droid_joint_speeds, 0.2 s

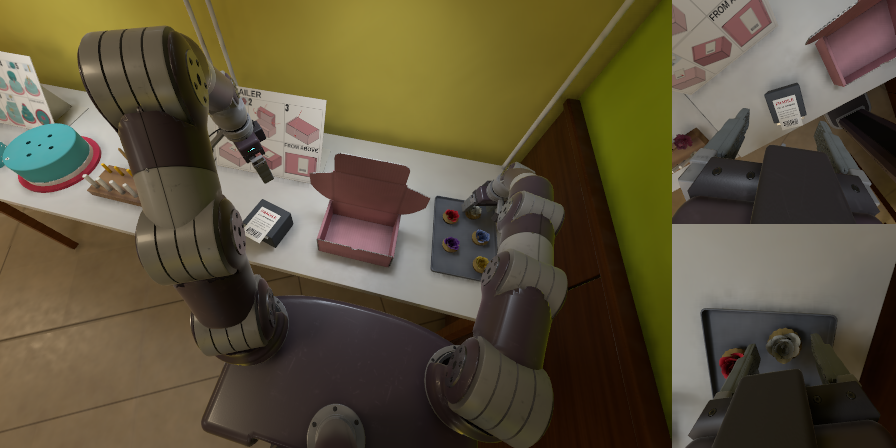R joints 14 87 1 37 9 44 -36, 650 -315 50, 20 6 -98, 27 -96 0, 74. L joints 25 19 13 101 9 41 -74, 442 341 305, 14 -5 -99, -67 -74 -5, 94. Torso joints 797. Base. Camera 9 17 857, 49 13 -86, 26 -97 0

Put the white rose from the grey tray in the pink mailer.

[0.01, 0.39, -0.13, -0.34, 0.02, 0.08, -0.02, 0.24, 0.00, 0.00, 0.00, 0.00, 0.00, 0.00, 0.00, 0.00, 0.000, 0.000, 0.000, 0.00]
